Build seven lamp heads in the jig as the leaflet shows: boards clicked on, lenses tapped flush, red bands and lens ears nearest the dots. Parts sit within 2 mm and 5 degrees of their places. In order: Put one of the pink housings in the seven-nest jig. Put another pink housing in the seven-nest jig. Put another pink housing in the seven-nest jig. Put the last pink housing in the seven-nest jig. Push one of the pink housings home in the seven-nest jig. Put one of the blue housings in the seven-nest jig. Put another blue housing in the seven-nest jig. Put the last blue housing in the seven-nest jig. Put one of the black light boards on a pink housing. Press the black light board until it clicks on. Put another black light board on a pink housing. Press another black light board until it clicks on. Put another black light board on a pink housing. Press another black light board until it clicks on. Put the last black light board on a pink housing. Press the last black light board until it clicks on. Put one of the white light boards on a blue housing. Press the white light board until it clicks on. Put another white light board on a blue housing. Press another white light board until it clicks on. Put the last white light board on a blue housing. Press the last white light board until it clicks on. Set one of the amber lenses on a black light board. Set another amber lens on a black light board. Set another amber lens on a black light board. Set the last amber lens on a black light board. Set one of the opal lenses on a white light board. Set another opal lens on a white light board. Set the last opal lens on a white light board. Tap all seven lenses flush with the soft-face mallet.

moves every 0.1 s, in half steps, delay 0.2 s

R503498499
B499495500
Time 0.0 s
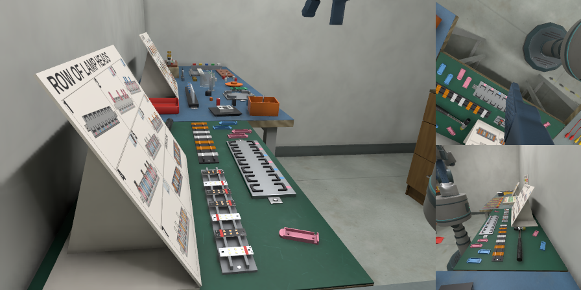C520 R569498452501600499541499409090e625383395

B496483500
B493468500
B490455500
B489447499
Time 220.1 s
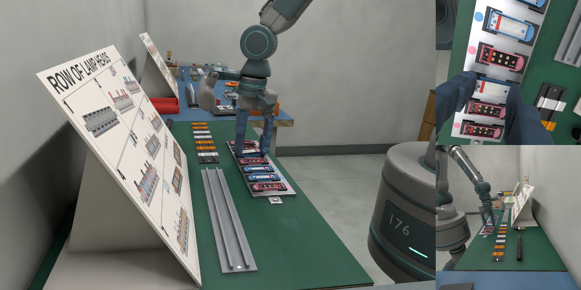C520 R517573433490600498401490486046e586438420

hold
hold
R502498498
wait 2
R502498498500500500503
hold
R502490498
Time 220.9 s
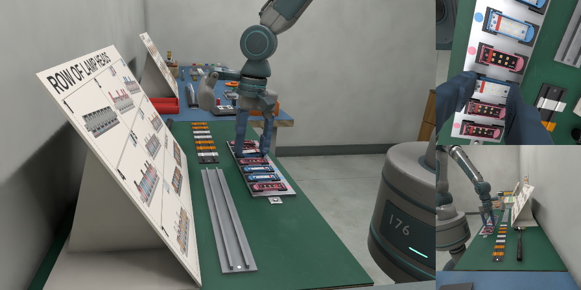C520 R517573433490600498401490486046e586438420

R502474500
R502470500
R502480500
hold
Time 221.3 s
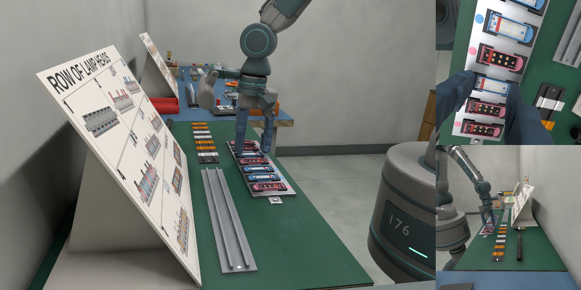C520 R517571433490600498401490486049e587437420

hold
R502498498
R506498499494500497500
R512500497483498492500
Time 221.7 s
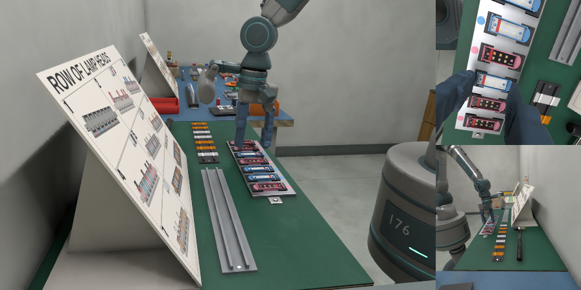C520 R517569433490600498401490486049e588436420

R522500496463498484500
R535502492440496475500
R535500490437496474500
R525498491448494481500
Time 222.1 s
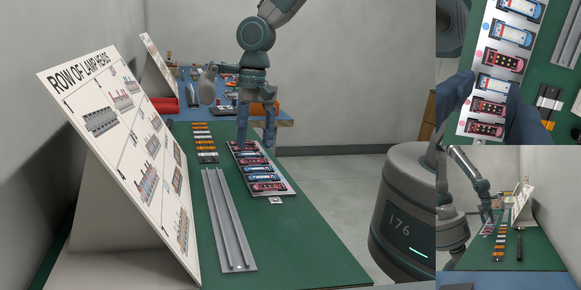C520 R519569432496599486401494486049e586438423

R517502492467496489500
R509512495
R505522497496500497500
R504526499
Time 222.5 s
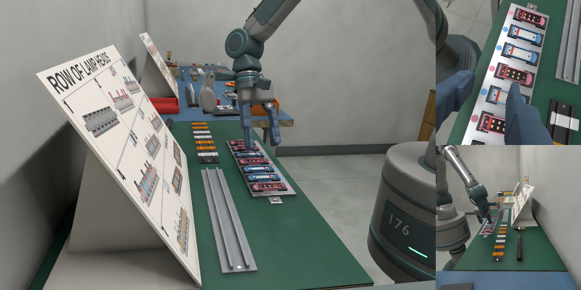C520 R524570431510587452401503484049e579445435

R504522501
hold
R504510501
R504492501
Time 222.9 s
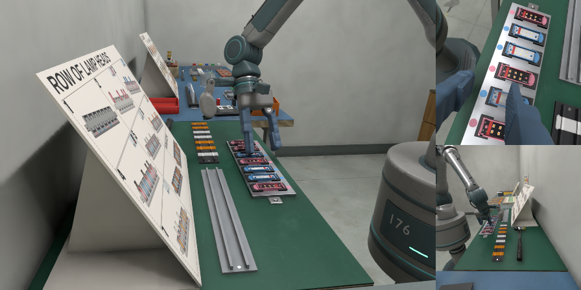C520 R524572430511586450401503484049e576447436

R504482501
hold
R504490499
hold
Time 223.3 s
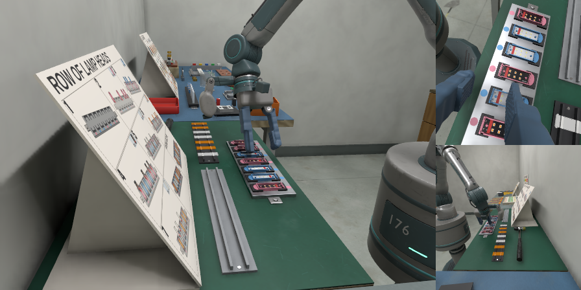C520 R524571431511586450401504484049e577447436

hold
R502482500
R502470500500494502508
R496474510503472505500
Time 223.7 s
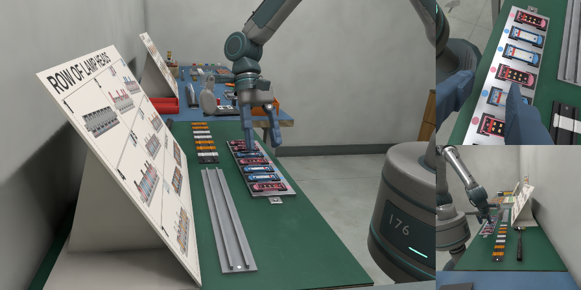C520 R524569431512586451401504484049e578446435

R490488521509446508500
R483498537512418511500
R479498552512398515500
R471498571508390518500
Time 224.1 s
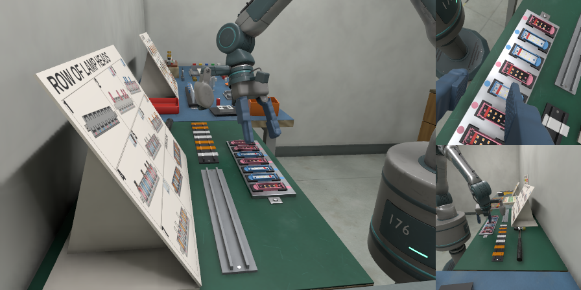C520 R522566435522589461413500450057e576447433

R462498586506388521500
R453498604501388522500
R450498613499388521500
R448498620493388520500
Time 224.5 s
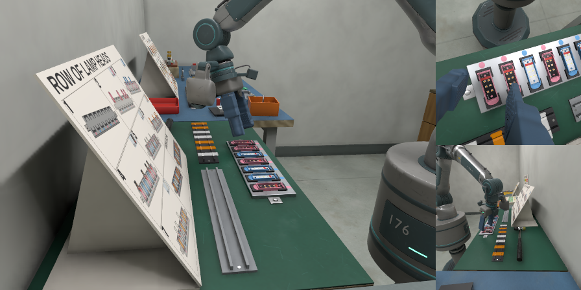C520 R515566449531594483466494406057e571452433

R448498621489388519500
R450498616486388514500
R452498608485386512500
R460498593482386510500
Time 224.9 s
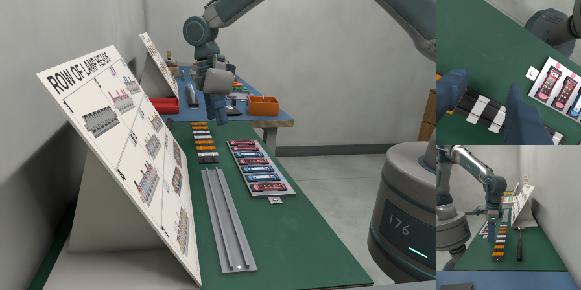C520 R503566477524597499554486417057e565460442

R467498576480388506500
R475500559483394500500
R484502542486406498500
R491510523491436498500
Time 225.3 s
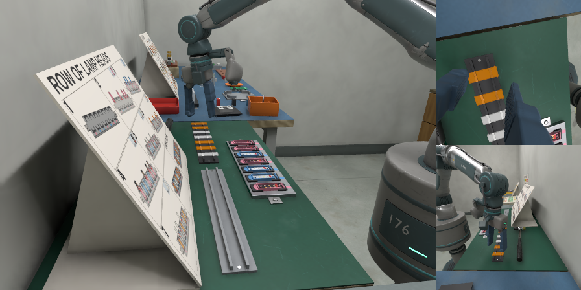C520 R495566492519598501595482474057e562467448

R497516510496468498500
R500514502
R502504500500498500500
hold
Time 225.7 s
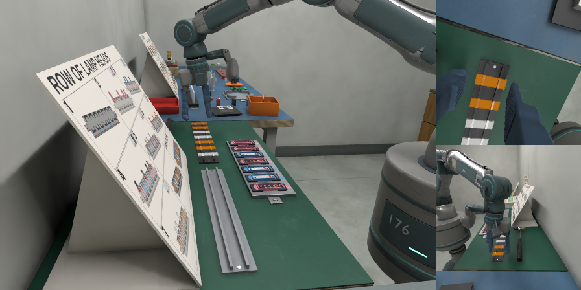C520 R493570497521598502597479514057e559475452

hold
R502506500
R504516498
R504522498
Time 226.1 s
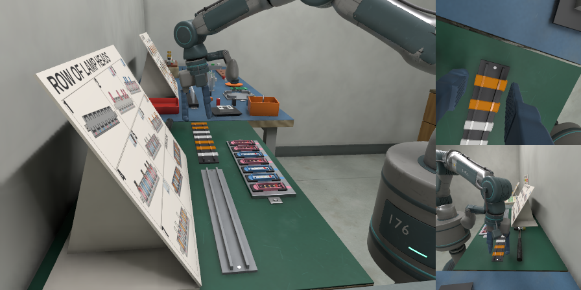C520 R493570497520598502597480514057e559474452

R504518498
R502510498
R502502500
hold
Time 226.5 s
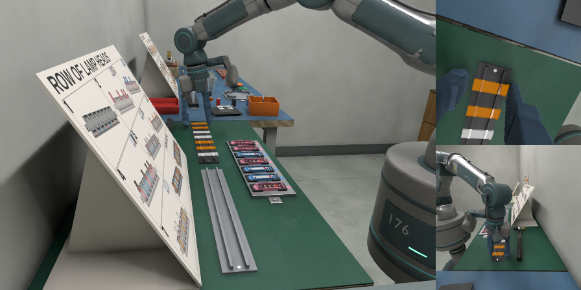C520 R494574497520598502597479514057e558476452

hold
R502496498500500502490
hold
hold
R504498498
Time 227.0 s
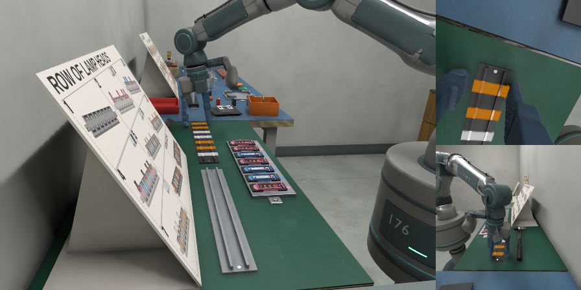C520 R493574497520598502597480514051e559476452

hold
R504492498
R502486500
R502482500
R502482500
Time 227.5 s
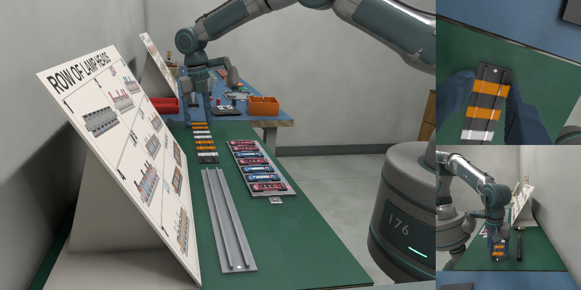C520 R494574497520598502597480514048e559475452

hold
hold
hold
R504484498
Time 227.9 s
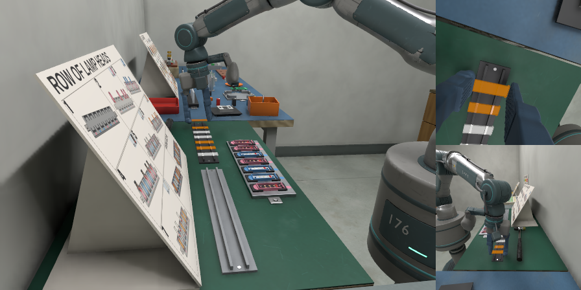C520 R494572497520598502597480514048e559475452

R507472492
R522474473
R542488447500500502500
R566494416500498504500
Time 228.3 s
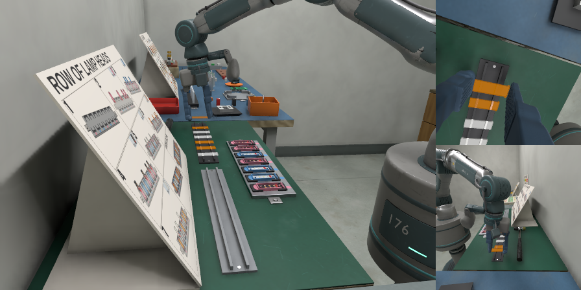C520 R495568495520598502597480514048e561471450

R584494392500498506500
R594494379500500506500
R595496378499500506500
R584496391498500504500
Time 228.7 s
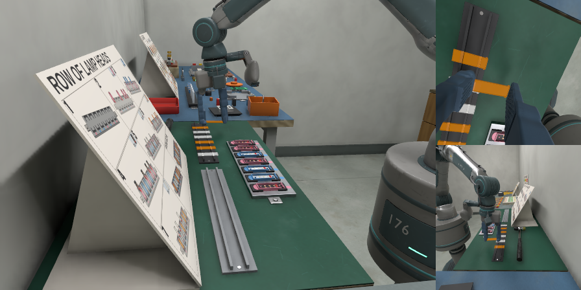C520 R508568478516599502597484515048e569456442

R571498409498500504500
R544504442
R523512472
R507520493
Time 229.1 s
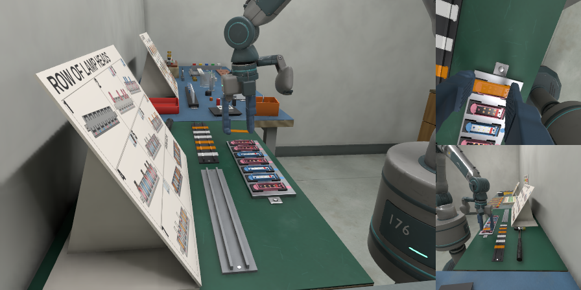C520 R525568456512599503598488515048e584441429

R502524498
R502516498
hold
hold
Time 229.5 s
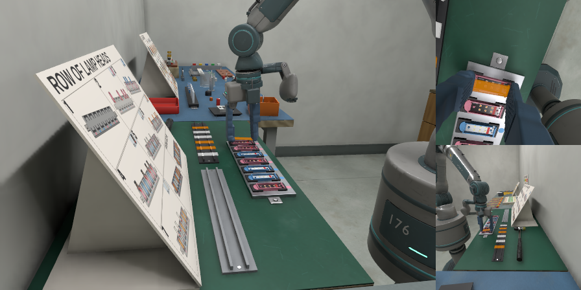C520 R526572455513599502598487515048e582442430

hold
hold
R502498500500502500500
hold
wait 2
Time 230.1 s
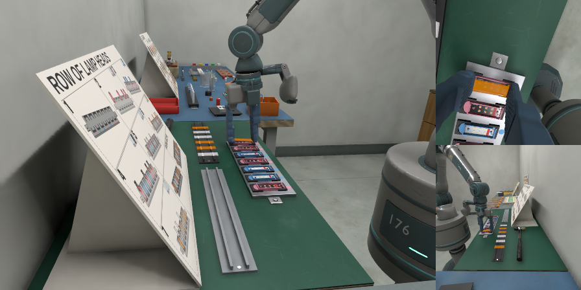C520 R526573455513599502598487514048e582442430

hold
hold
R504498500
hold
hold
R502496498
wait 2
R502498498500500500503
hold
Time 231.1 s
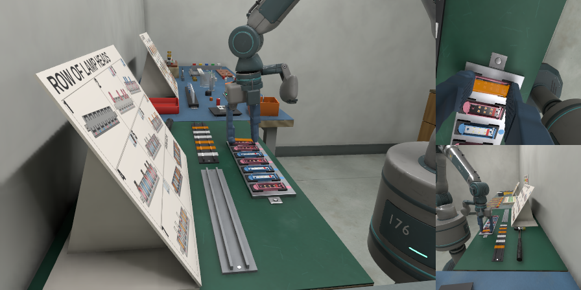C520 R526573455513599502598487514048e582442430

R502490500
R502474500
R502470500
R502480498
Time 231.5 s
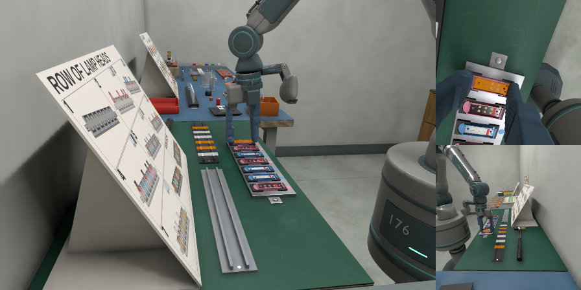C520 R526572455513599502598487514051e583441429

hold
hold
hold
R491488513500500500505
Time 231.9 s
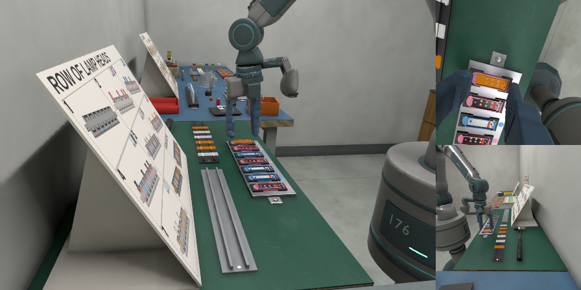C520 R526569455513599502598487514051e584441429

R473480530500500498500
R444484557500500496500
R423492577500500496500
R409498594501500494500
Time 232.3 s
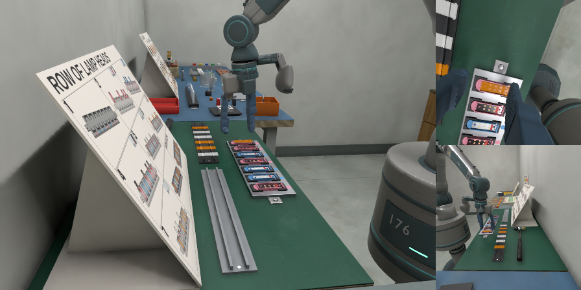C520 R520566461514599502598485514056e580444432

R407498597501500494500
R417500586502500496500
R433504569502500498500
R459510541
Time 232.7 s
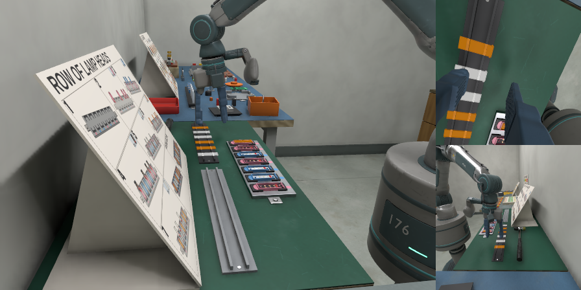C520 R501567480519598501597481514056e566460443

R481516521
R496510506
R502502500502498500500
hold
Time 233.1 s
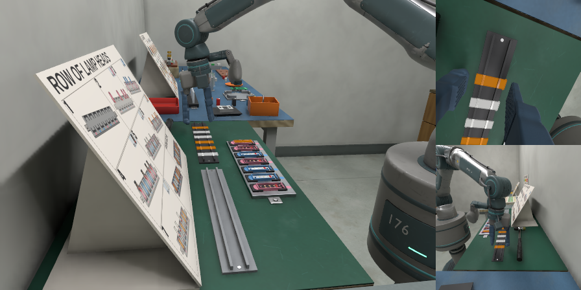C520 R495569486520598501597480514056e561468446

R502498498
hold
R502506498
R504516498
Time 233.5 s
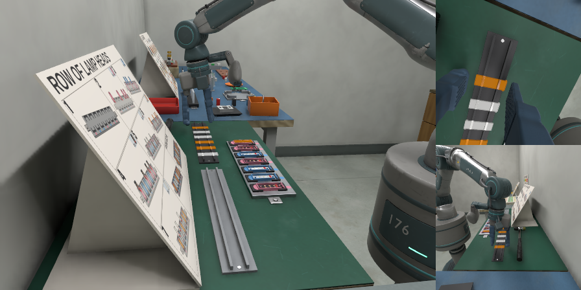C520 R495570486520598502597480515056e561468446

R504522498
R504520498
R502510498
hold
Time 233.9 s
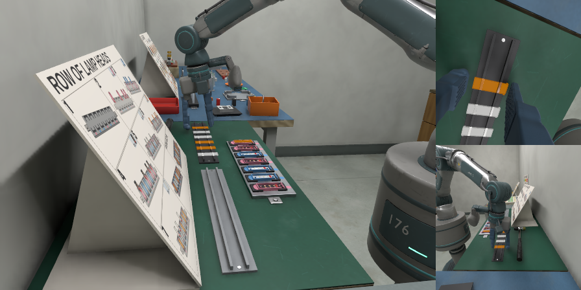C520 R495573486520598502597480515056e560469446

hold
R502498500500500502490
hold
hold
hold
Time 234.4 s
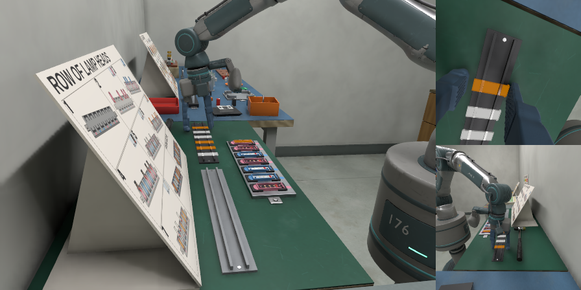C520 R495575486520598502597480515056e560470447

R502492498
R502488498
R502484498
R504482500
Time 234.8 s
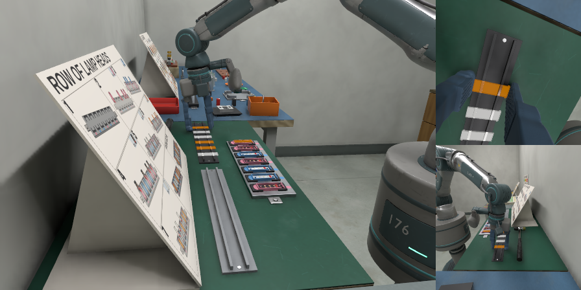C520 R495574486519598502597480515048e560469447

R502484500
R502490500
R502496498
hold
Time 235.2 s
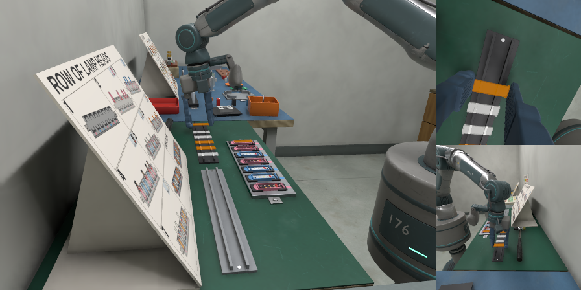C520 R495572486519598502597480515048e561468446

hold
R502484498
R506472494
R522474476
R542488449500500502500
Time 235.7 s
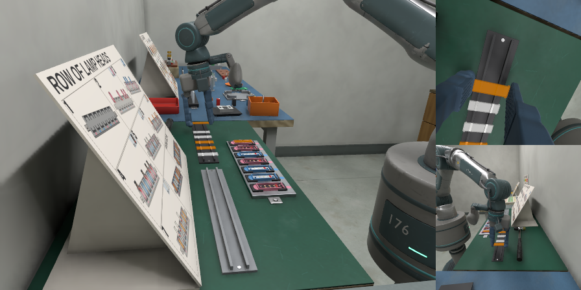C520 R495570486519598502597481515048e561468446

R565494415500500504500
R585496392500500506500
R596496379500498506500
R595496380497498506500
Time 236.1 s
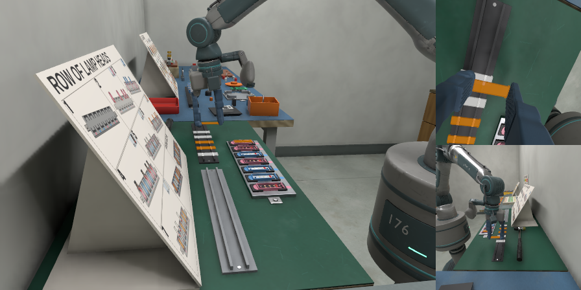C520 R507568470517599503597483515048e571453437

R585496392498500504500
R572498409
R547504443498500500500
R521512472
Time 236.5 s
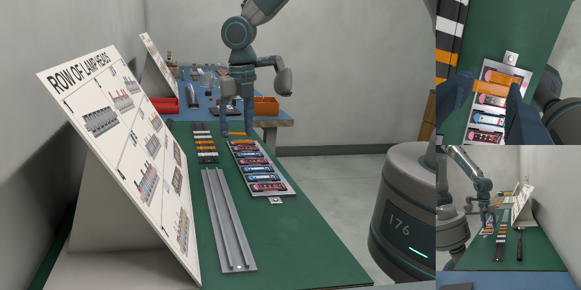C520 R523568450513599503598487516048e582442428

R507520493
R502524496498500500500
R502516498
hold
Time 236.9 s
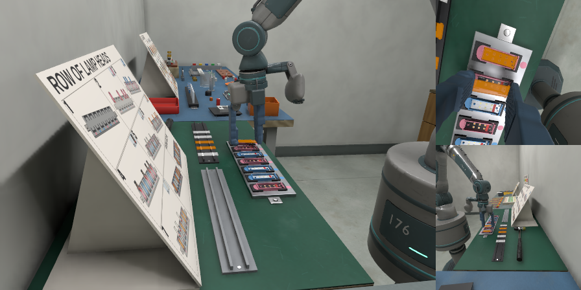C520 R527571445513599502598487516048e584439424

hold
hold
R502498500
R504498500
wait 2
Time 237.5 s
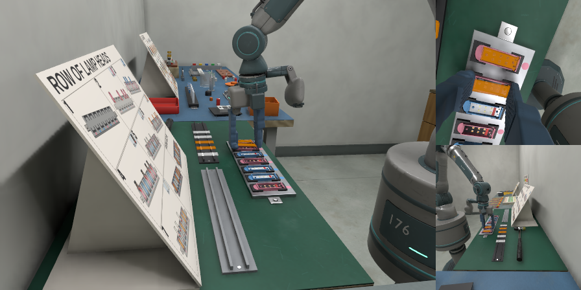C520 R527573445513599502598487516048e583440425

hold
R502498500500500500503
hold
R502490498
R502474498
R502470498
